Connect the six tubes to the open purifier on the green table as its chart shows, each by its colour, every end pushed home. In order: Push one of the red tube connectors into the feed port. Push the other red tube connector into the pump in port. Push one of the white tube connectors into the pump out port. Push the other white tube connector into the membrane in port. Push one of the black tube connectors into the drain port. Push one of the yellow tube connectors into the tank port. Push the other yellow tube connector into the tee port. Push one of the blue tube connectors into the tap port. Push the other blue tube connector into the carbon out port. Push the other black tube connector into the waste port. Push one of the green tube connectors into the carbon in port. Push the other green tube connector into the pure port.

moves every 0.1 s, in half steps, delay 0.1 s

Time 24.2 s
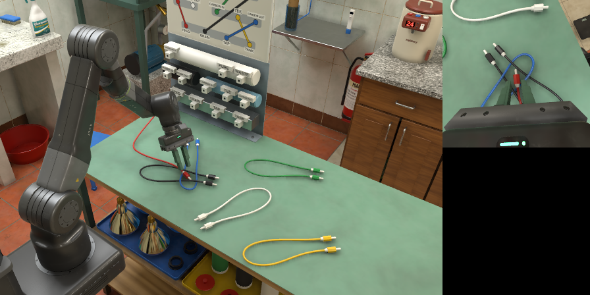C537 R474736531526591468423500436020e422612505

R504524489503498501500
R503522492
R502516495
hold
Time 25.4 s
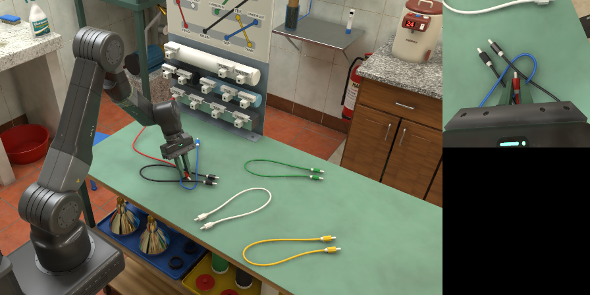C537 R475741529526592469424500435016e424614506

hold
R493476508
R484448523500496500500
R474434540500484500500
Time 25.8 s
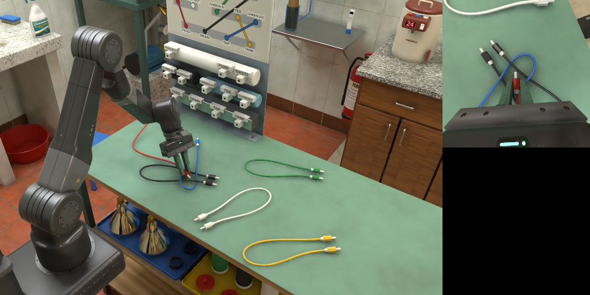C537 R474738531526592470424500435016e423613506

R466434557499472498500
R461446574497458497500
R460458586497448497500
R459464590498444496500
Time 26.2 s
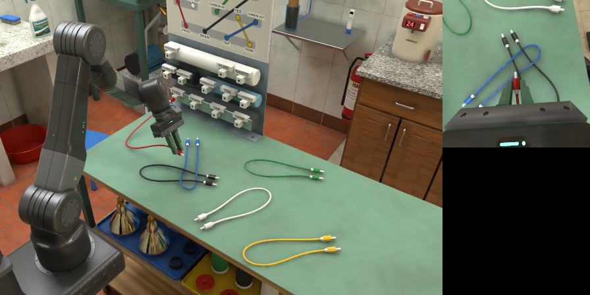C537 R465724548536591478448500415016e412608503

R458464591500442496500
R457466589500440496500
R458468591501442497500
R458466591501442497500
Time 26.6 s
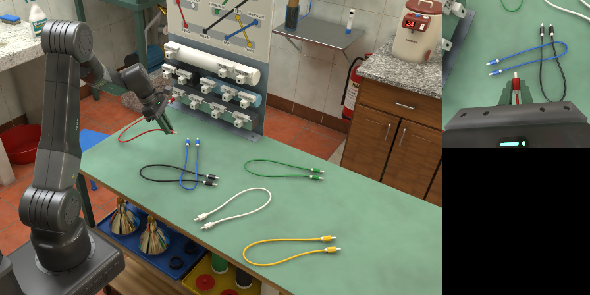C537 R457717566545589493485500401016e406607504

R456466592500442496500
R455466590500442496500
R453466591501442497500
R453466591504440498500
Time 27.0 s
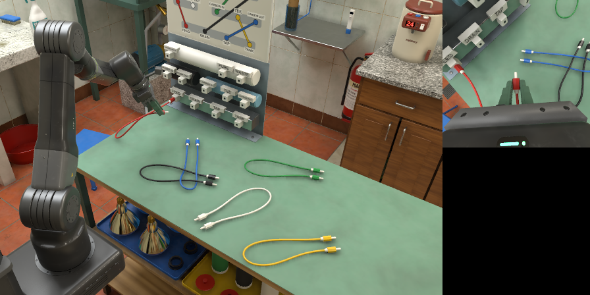C537 R447710587546588513529499404016e400608505

R454466593503440497500
R460466597503442497500
R467470602504446498500
R487482598504456498500
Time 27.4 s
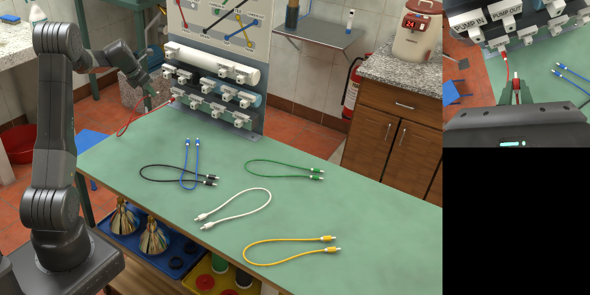C537 R437703612536587535571499430016e397611511

R507492589504470498500
R523500571503484501500
R527502551503492501500
R518502525
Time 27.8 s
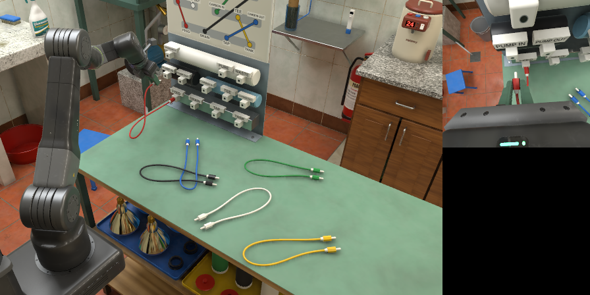C537 R440703628530586542581500442016e400620520

R507498506
hold
R500498496
hold
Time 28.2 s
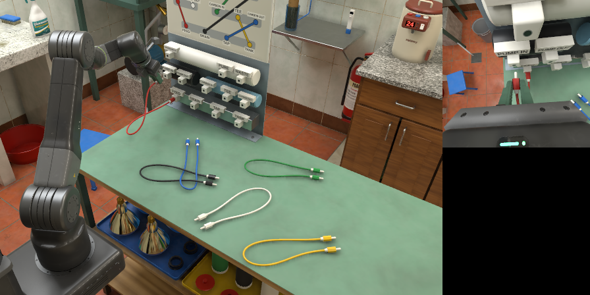C537 R441703629530586542581500442016e401621521

hold
R504496505
R509494511
R510496513
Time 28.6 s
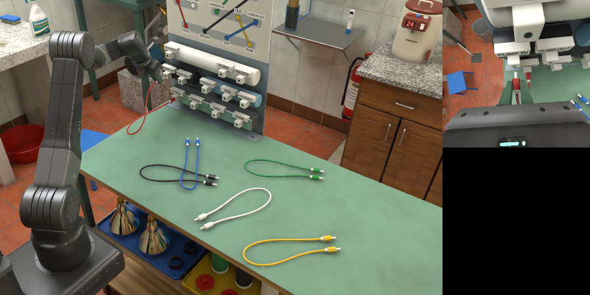C537 R442702631530586542581500442016e401622522

R509496511
R509498509
R509498509
R510498513
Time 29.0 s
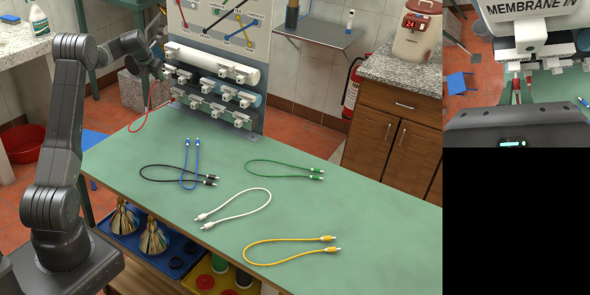C537 R443702633530586541581500442016e402624524

R515498519
R518500525
R523502531506498495500
R527502536
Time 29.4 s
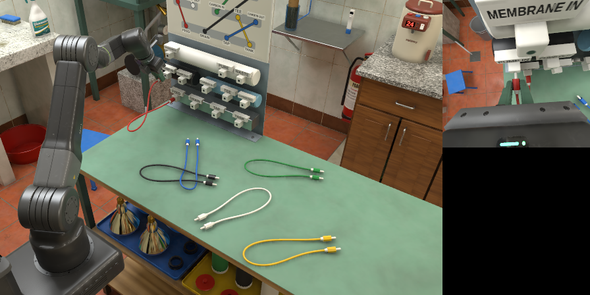C537 R444702633529587539581499441016e402626526

R520504526
R519502522
R516502521507500497500
R514502516
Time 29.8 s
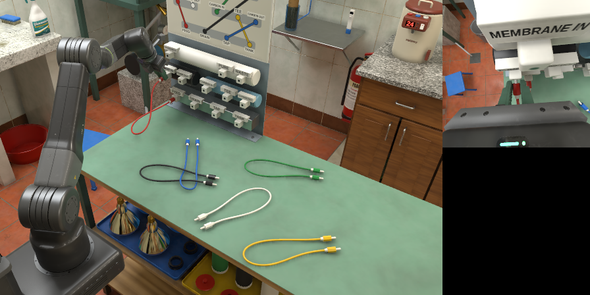C537 R446702636530587540582499442016e403629528

hold
hold
hold
hold
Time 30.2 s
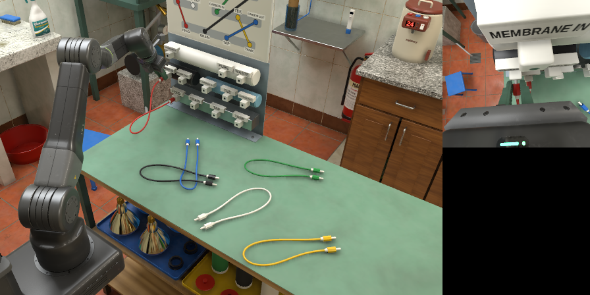C537 R446702636530586540582499442016e403629528

R496502491
R480500465
R464500430500500500500
R459500400
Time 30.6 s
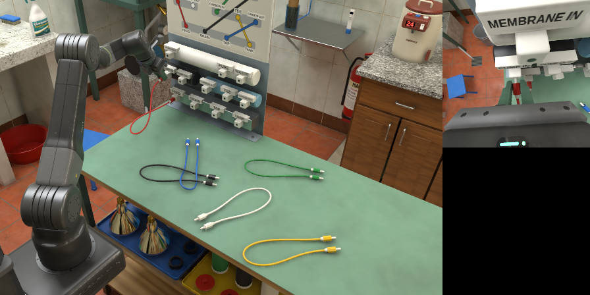C537 R444703633531585543581500442016e402624525

R481498394497500503500
R501516390
R512542394
R514566404
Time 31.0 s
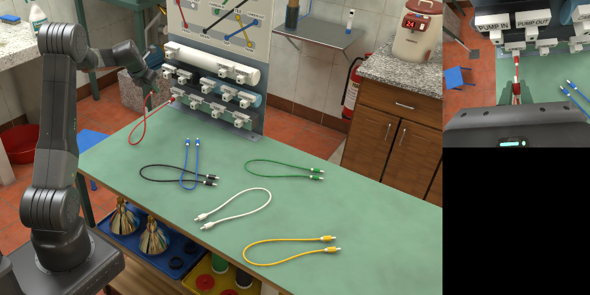C537 R440705610530586542582500442016e400611510

R513582417498502501500
R511582432
R509572452498500501500
R508558470
